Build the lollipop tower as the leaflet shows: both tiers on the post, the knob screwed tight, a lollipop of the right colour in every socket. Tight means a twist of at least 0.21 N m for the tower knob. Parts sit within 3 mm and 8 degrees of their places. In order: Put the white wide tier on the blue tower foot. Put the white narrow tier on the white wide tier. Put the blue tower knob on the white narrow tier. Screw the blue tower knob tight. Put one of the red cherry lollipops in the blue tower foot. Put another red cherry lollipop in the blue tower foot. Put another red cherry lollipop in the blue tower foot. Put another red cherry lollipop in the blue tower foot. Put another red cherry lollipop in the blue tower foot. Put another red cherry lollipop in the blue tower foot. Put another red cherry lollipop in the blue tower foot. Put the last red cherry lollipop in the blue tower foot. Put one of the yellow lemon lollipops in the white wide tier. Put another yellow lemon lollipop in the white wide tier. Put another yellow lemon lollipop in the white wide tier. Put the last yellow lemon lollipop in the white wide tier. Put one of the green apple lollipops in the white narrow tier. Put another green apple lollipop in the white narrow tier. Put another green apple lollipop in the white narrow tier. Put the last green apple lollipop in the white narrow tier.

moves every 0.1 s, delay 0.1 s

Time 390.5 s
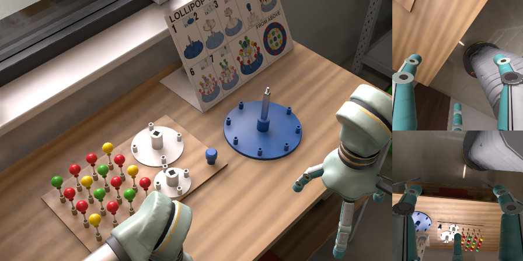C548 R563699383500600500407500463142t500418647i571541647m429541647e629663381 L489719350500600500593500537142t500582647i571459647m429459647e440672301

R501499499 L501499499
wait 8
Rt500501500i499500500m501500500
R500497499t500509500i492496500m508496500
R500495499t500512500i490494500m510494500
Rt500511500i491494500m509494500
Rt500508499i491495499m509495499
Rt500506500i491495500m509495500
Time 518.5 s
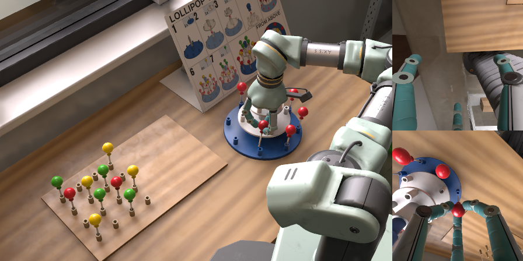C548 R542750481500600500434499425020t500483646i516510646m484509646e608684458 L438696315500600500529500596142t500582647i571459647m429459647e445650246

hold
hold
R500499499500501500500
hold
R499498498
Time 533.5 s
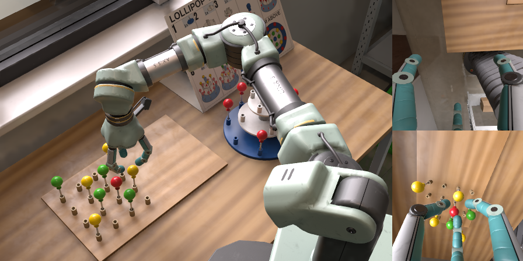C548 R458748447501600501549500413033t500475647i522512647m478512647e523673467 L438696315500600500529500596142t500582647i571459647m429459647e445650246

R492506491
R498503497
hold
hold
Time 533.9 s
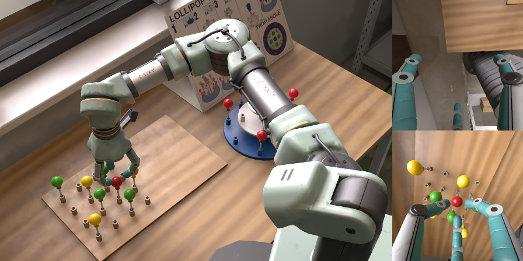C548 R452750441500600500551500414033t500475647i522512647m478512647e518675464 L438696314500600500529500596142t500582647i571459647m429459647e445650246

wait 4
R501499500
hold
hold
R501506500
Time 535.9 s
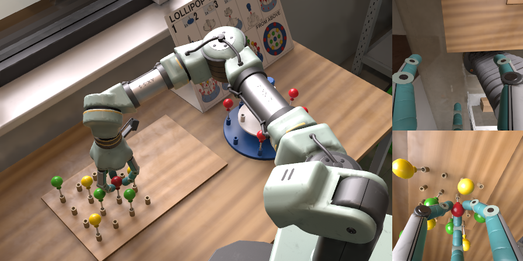C548 R452758442500600500551500414021t500482646i517509646m484510646e517679464 L438696314500600500529500596142t500582647i571459647m429459647e445650246

R501496499m510494495
R501485499t500507497i490495495
R502470500
R504452501
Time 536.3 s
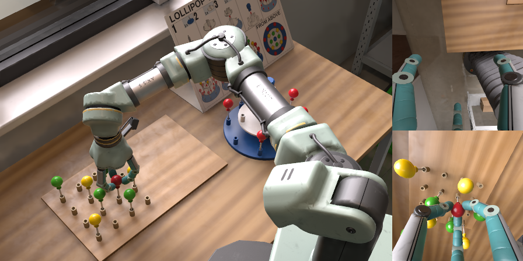C548 R452756442500600500551500414020t500483646i516509646m484510646e517678464 L438696315500600500529500596142t500582647i571459647m429459647e445650246

R509440504
R519437510500498500500
R530442517500496500500
R540457523500489499500
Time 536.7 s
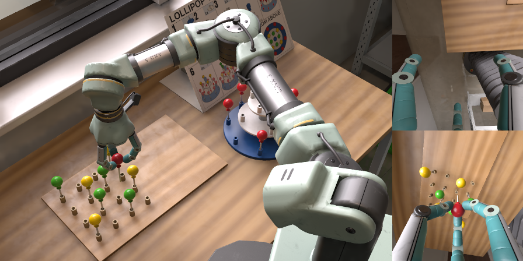C548 R456737444500600500552500415020t500482646i516509646m484510646e522669466 L438696314500600500529500596142t500582647i571459647m429459647e445650246

R544472526500483499500
R545486527500478499500
R544494526500476500500
R544501525500476499500
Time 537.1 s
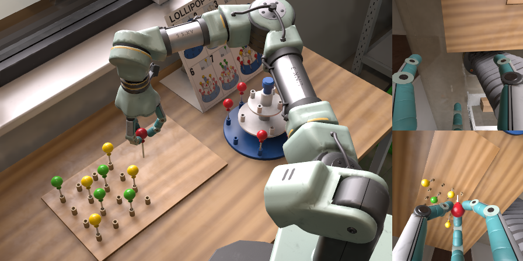C548 R471727454500600500568500427020t500482646i516509646m484510646e538665470 L438696315500600500529500596142t500582647i571459647m429459647e445650246

R544505525500476500500
R543507525500476499500
R543508525500476500500
R543508525500476500500
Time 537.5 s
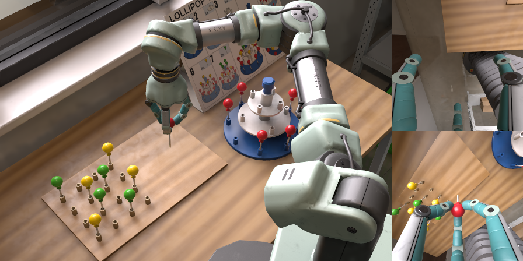C548 R485729464500600500587500450020t500482646i516509646m484510646e554669473 L438696315500600500529500596142t500582647i571459647m429459647e445650246

R543509525500476500500m509493495
R543509524500475499500
R542509524501475499500
R542511524501475500500
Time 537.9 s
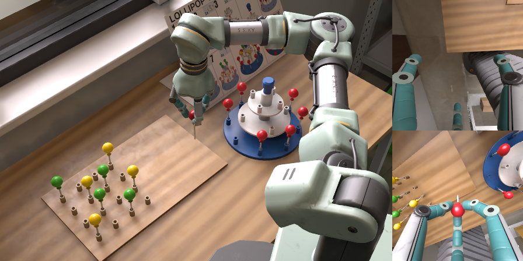C548 R500733473500600499597500477020t500482646i516509646m484509646e569676472 L438696315500600500529500596142t500582647i571459647m429459647e445650246

R543512525501476500500
R545515526500477500500
R545519526500478499500e531526488
R542527524500484499500
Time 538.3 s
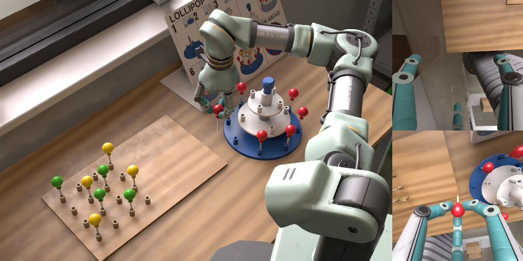C548 R515738483500600499600500506020t500482646i516509646m484509646e582685470 L438696315500600500529500596142t500582647i571459647m429459647e445650246

R535532520500490500500
R523527512
R512518505501499500500
hold
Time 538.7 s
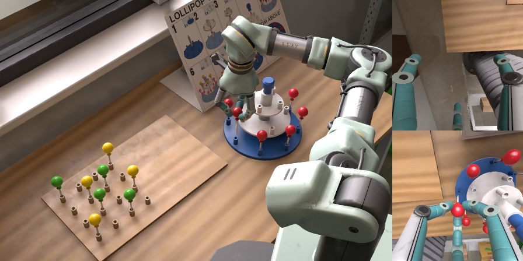C548 R526748490500600499598500518020t500482646i516509646m484509646e591692466 L438696315500600500529500596142t500582647i571459647m429459647e445650246

R501502499e499495501
R500500499
hold
hold
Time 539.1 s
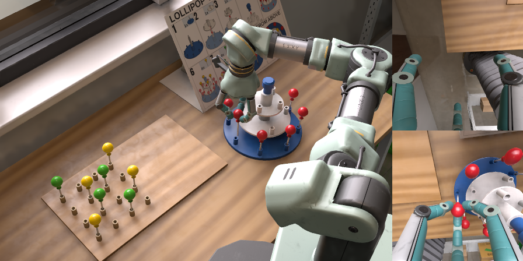C548 R526750491500600500599500517020t500482646i516509646m484509646e592692466 L438696315500600500529500596142t500582647i571459647m429459647e445650246

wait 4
R500498498
hold
hold
hold
R501501498502500501500
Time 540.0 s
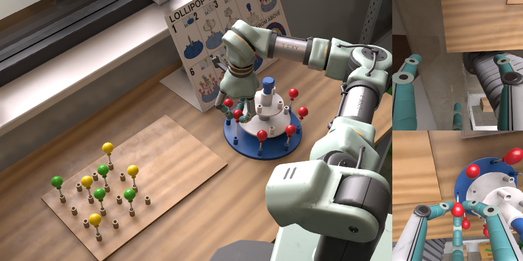C548 R526750490500600500599500517020t500482646i516509646m484509646e592691466 L438696315500600500529500596142t500582647i571459647m429459647e445650246

R500504497504500502500
R500510497
R500513498
R500515498501500501500
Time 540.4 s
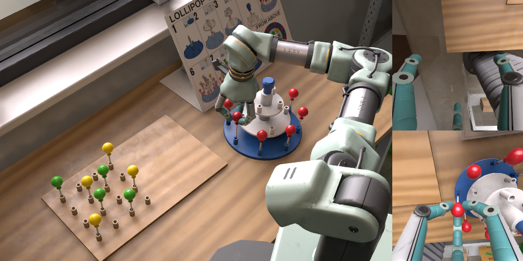C548 R525753490498600503598501517020t500482646i516509646m484509646e593692465 L438696315500600500529500596142t500582647i571459647m429459647e445650246

R500514498t500506498i492497497m507495497e499497501
R500510498t500502499i497499499m502498499e497496502
Rt500499500i501500500m499500500e497496502
R501500499t500498500i502501500m498501500
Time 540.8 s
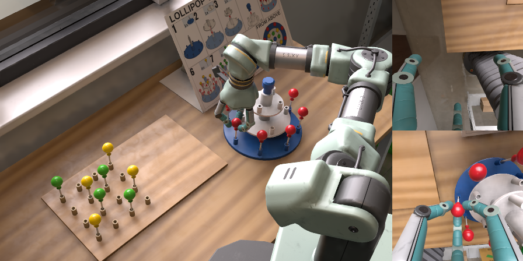C548 R525758490498600504599501517022t500482646i516509646m483509646e593692465 L438696315500600500529500596142t500582647i571459647m429459647e445650246

Rt500497500i503502500m498502500
Rt500496500i504502500m497502500
Rt500495500m496502500
Ri503502500m497502500
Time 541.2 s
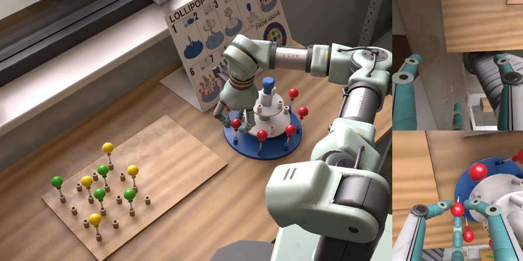C548 R525758490498600504598502517029t500478646i520511646m480511646e593692465 L438696315500600500529500596142t500582647i571459647m429459647e445650246

R500497499
R500488499498500499500t500499500m499501500
R497479497496500498500t500501500m501500500
R486474491t500501500m500500501
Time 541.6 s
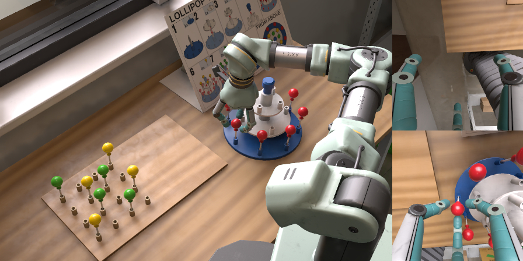C548 R525756490498600502599501517035t500475646i522513646m478513646e593692465 L438696315500600500529500596142t500582647i571459647m429459647e445650246

R472475483t500500501
R457480474t500499500
R447485468500500499500i499500501
R442490465
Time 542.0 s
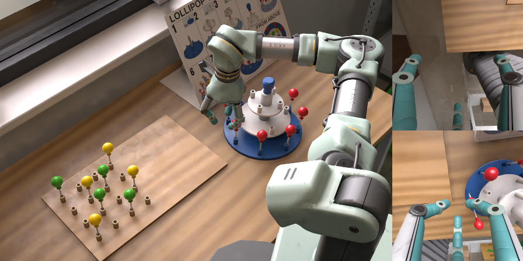C548 R515749484499600500599500517035t500475647i522513646m478513647e586687468 L438696315500600500529500596142t500582647i571459647m429459647e445650246

R440493463m500500499
R440496463
R440497463500501501500
R440498463
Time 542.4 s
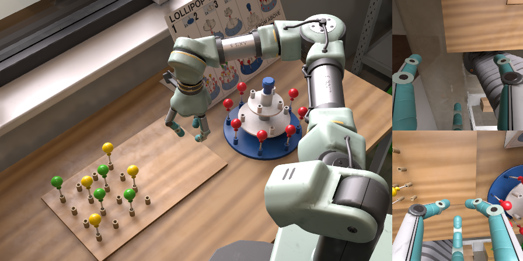C548 R494747471501600500599499517034t500475646i521513647m478513646e566677473 L438696315500600500529500596142t500582647i571459647m429459647e445650246

R440498463
R440500463
R442501465
R452504470
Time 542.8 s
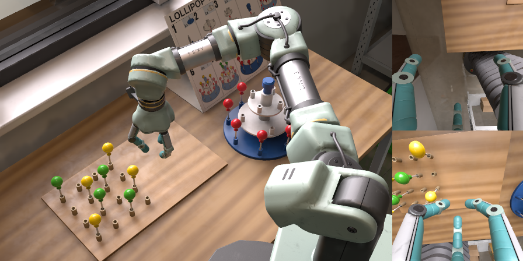C548 R473747458501600500599499516034t500474646i521513647m478513646e543672472 L438696315500600500529500596142t500582647i571459647m429459647e445650246

R465506477
R480506487
R492504494
hold
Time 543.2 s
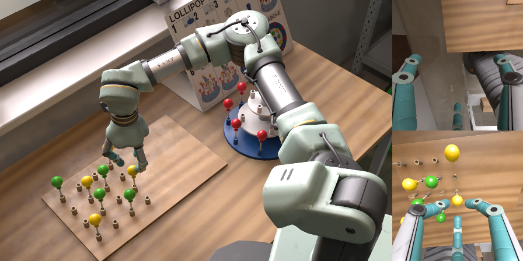C548 R461750450501600500599499516034t500474646i521513647m478513646e528672468 L438696314500600500529500596142t500582647i571459647m429459647e445650246

R501500499
hold
R501500499
hold
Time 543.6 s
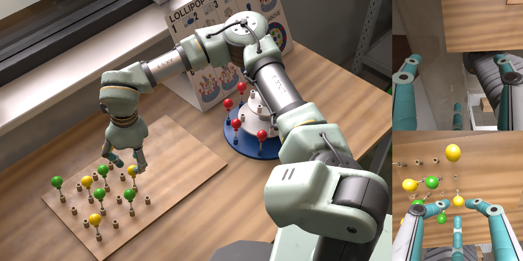C548 R461750450500600500599500516034t500474646i521513647m478513646e527673468 L438696315500600500529500596142t500582647i571459647m429459647e445650246

hold
hold
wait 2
R501505501500501500500
R502512501
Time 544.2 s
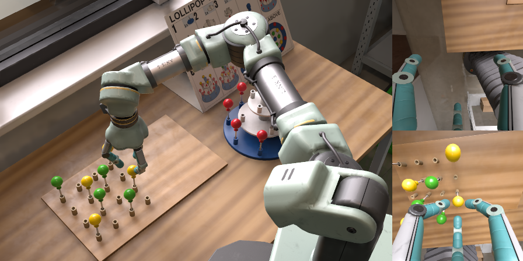C548 R461750450500600500599500516034t500474646i521513647m478513646e527673468 L438696315500600500529500596142t500582647i571459647m429459647e445650246

R502516501
R502515500
R501511500
R500508499t500504500i496497499m503498500
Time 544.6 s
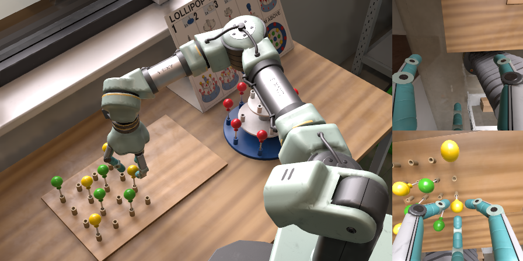C548 R461756451500600500599500515034t500474646i521513647m478513646e527675468 L438696315500600500529500596142t500582647i571459647m429459647e445650246

R500504499i495497499m504498500
R501502499t500505500i495497500m504498500
R501500499t500505500i496498500m504498500
Rt500505500i496498500m504498500
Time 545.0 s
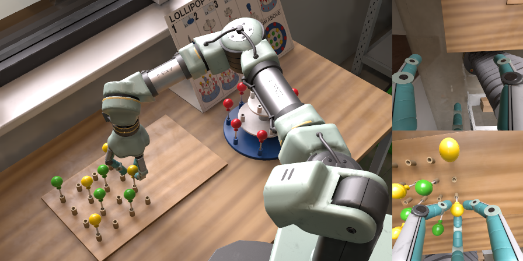C548 R461758451500600500599500515025t500479646i517510647m482511646e526676468 L438696315500600500529500596142t500582647i571459647m429459647e445650246

Rt500504500m504497500
Rt500502499i497498498m503498498
Rt500505497i493495496m507496496
Rt500508496i489493494m511493494
Rm510494495
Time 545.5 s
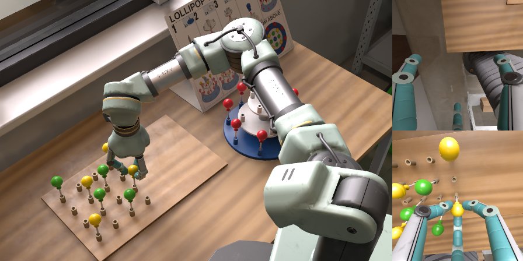C548 R461758451500600500599500515021t500482646i515509646m483510646e526677468 L438696315500600500529500596142t500582647i571459647m429459647e445650246

R501491499
R501478499i490495495
R506464502
R515455506
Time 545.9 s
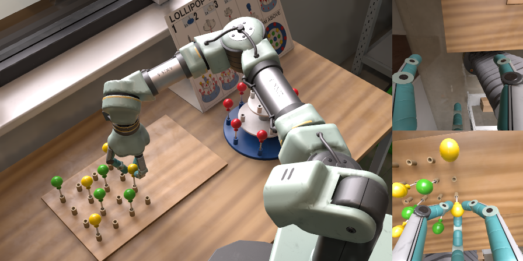C548 R461756451500600500599500515020t500482646i515508646m484510646e527676468 L438696315500600500529500596142t500582647i571459647m429459647e445650246

R529455512500502500500
R544459518499505500500
R555467523499510500500
R561475525500514500500
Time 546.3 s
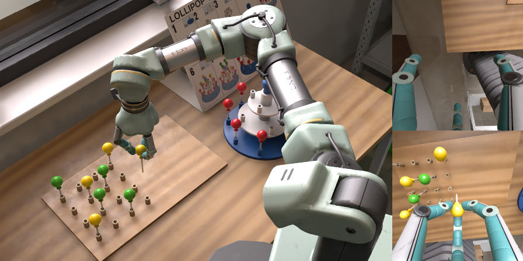C548 R469741455500600500599500513020t500482646i515508646m484510646e538670471 L438696314500600500529500596142t500582647i571459647m429459647e445650246

R563481526500517499500
R563485526500518499500
R563486527500519499500
R564487527500519499500
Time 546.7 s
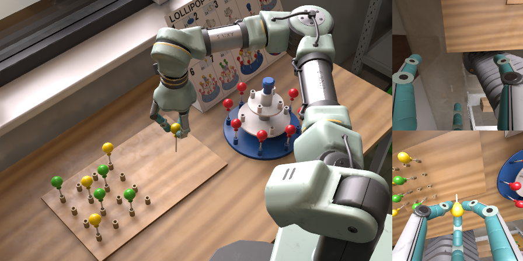C548 R490734465499600500600501495020t500482646i515508646m484510646e561673473 L438696315500600500529500596142t500582647i571459647m429459647e445650246

R564488527500519499500
R565488527500519499500
R565488527500519499500e544531484
R565488527500519499500e543523482
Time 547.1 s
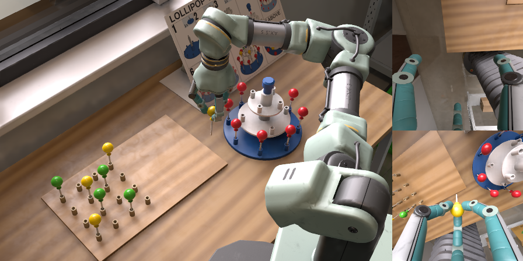C548 R512730475499600499596501472020t500482646i515508646m484510646e582684470 L438696315500600500529500596142t500582647i571459647m429459647e445650246

R564488528500519499500e541511481
R564487529501519498500e539497481
R563486531501519498500e535487482
R562486534501519499500e531480483
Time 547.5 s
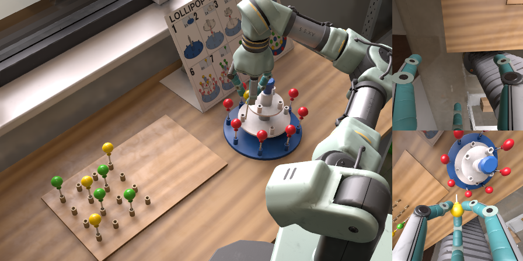C548 R534726486499600499587500451020t500482646i515508646m484510646e598690463 L438696315500600500529500596142t500582647i571459647m429459647e445650246

R556488536500517499500e525475486
R547491539501514499500e515475492
R535502536501510499500e505485498
R525518530501506499500
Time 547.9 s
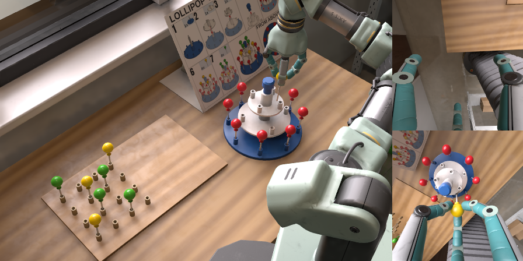C548 R554723499500600499575500434020t500482646i515508646m484510646e608682458 L438696315500600500529500596142t500582647i571459647m429459647e445650246

R516534521
R509542512501501500500
R505536504
R502522500
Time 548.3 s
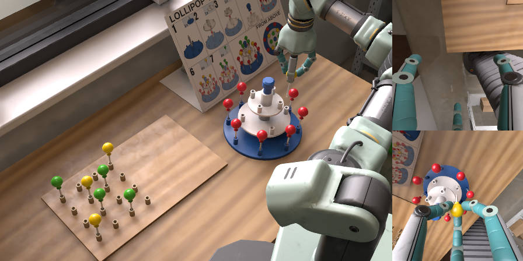C548 R560732508500600499571499430020t500482646i515508646m484510646e608683458 L438696315500600500529500596142t500582647i571459647m429459647e445650246

R501508499
hold
hold
R501499499
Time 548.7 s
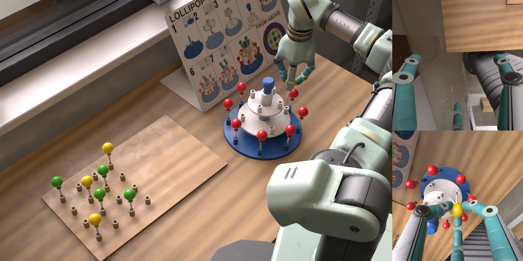C548 R560738509500600500571500430020t500482646i515508646m484510646e609685457 L438696315500600500529500596142t500582647i571459647m429459647e445650246

hold
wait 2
R501501498500500499500
R501505498500500498500
R502510498
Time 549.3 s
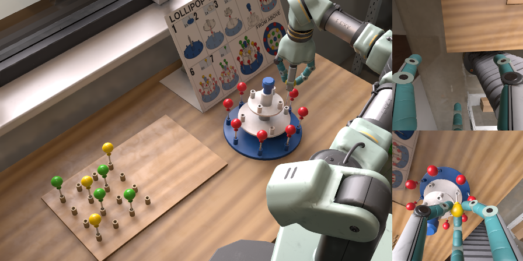C548 R560739509500600500571500430020t500482646i515508646m484510646e609685457 L438696315500600500529500596142t500582647i571459647m429459647e445650246

R502514498
R502515498
R501514499t500506498i493496497m507495497e499509500
R501509499t500502499i497499499m502498499
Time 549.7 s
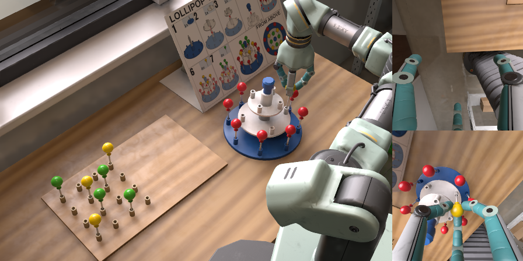C548 R561744508502600500571499430020t500482646i515508646m484510646e609686457 L438696315500600500529500596142t500582647i571459647m429459647e445650246

R501505499t500499500i501500500m499500500
Rt500498500i502501500m498501500
Rt500497500i503502500m498502500
Rt500496500i504502500m497502500
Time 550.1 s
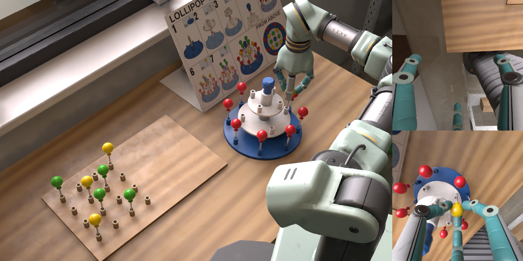C548 R561747509502600500571499430023t500480646i516509646m482510646e609688457 L438696315500600500529500596142t500582647i571459647m429459647e445650246

Rt500495500i505503500m496502500
hold
Ri503502500m498501500
R501496499t500499500
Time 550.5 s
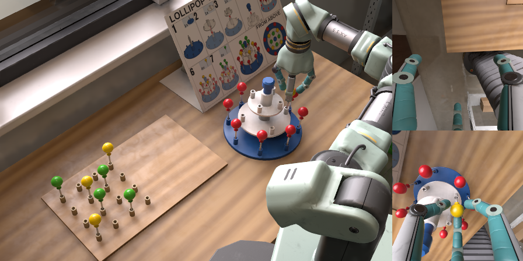C548 R561747509502600500571499430033t500475646i521512646m479512646e609688457 L438696315500600500529500596142t500582647i571459647m429459647e445650246

R500484499
R499470498500501502500t500501500i499499500m501500500
R491455496t500501500i499500500
R482448492e490484508
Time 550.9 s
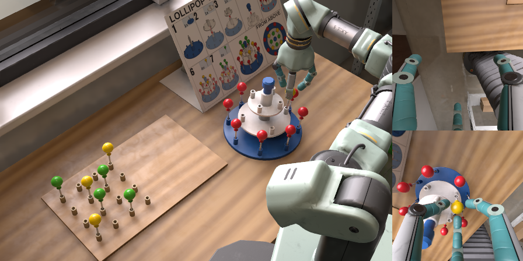C548 R561743509501600500571499430035t500474646i522513646m478513646e609687457 L438696315500600500529500596142t500582647i571459647m429459647e445650246

R465452488e481486514
R451463484e473491518
R441480481m499500500
R436492479500499500500
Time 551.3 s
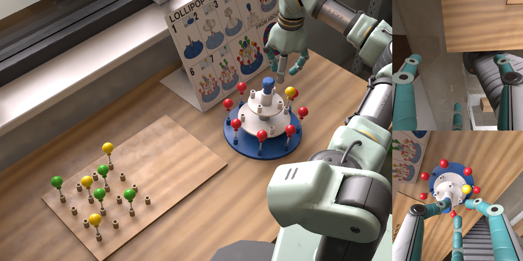C548 R551727505500600500571500429033t500475646i521513646m479513646e604682460 L438696314500600500529500596142t500582647i571459647m429459647e445650246

R435503478
R435509478
R435512478
R435513478
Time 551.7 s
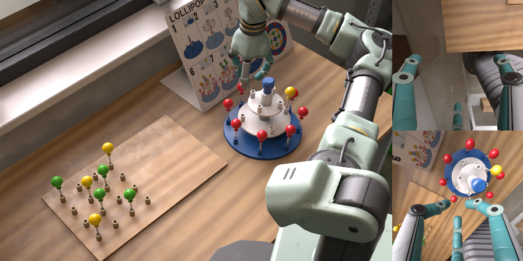C548 R528727498500600500571500430034t500475646i521513646m478513646e591681467 L438696315500600500529500596142t500582647i571459647m429459647e445650246

R435513478
R435513478
R435513478
R435514478500499500500
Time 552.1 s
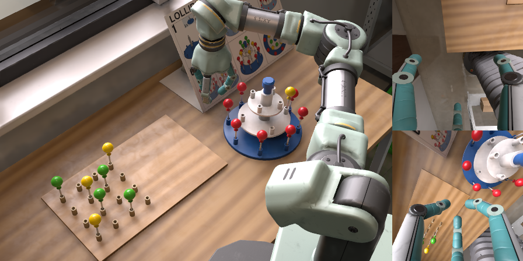C548 R505732490500600500571500430034t500475646i521513646m478513646e573680472 L438696315500600500529500596142t500582647i571459647m429459647e445650246

R435514478e438499505 Le499501501
R435514478
R435513478
R436514478
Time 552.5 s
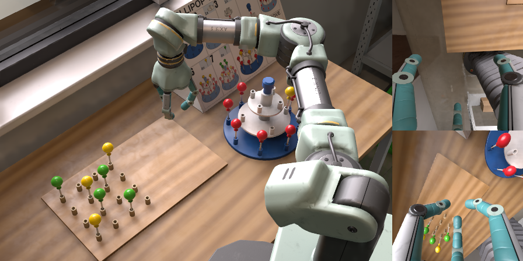C548 R483737482501600500572499431034t500475646i521513646m478513646e553680473 L438696315500600500529500596142t500582647i571459647m429459647e445650246

R436515478
R437515479
R439516480
R445517481
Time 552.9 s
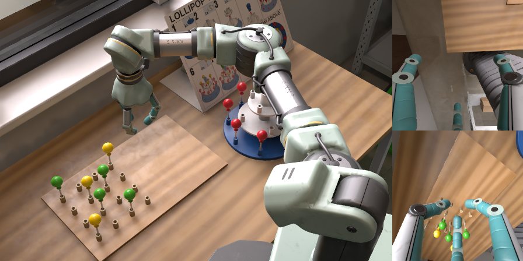C548 R460743474501600500572499431034t500475646i521513646m478513646e530682470 L438696315500600500529500596142t500582647i571459647m429459647e445650246

R461516486
R478513491
R492508496
hold
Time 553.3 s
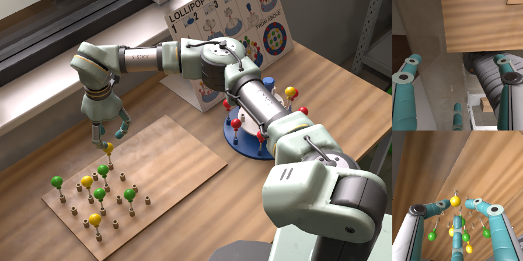C548 R444749468501600500572499431034t500475646i521513646m478513646e515685463 L438696314500600500529500596142t500582647i571459647m429459647e445650246

hold
hold
hold
R501506500
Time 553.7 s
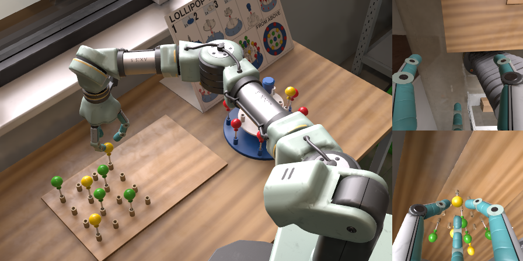C548 R444750468500600500572500431034t500475646i521513646m478513646e514686463 L438696315500600500529500596142t500582647i571459647m429459647e445650246

R501513500
R501517500
R501515499
R501511500
